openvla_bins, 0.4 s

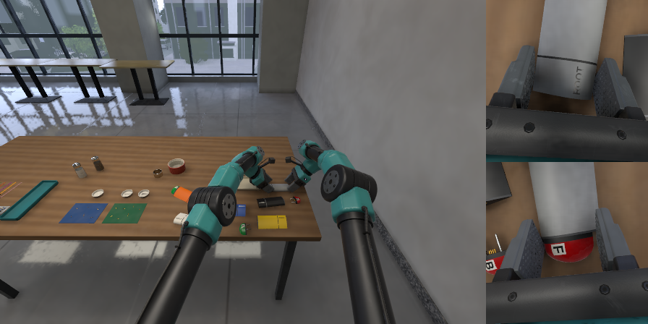R 231 112 1018, -61 68 41, -2 -53 85, 53. L 128 113 1018, 69 57 44, 3 59 -81, 59. Camera 716, 0 -81 -59

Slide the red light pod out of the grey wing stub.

130 128 128 128 128 128 105 128 129 128 128 128 128 132
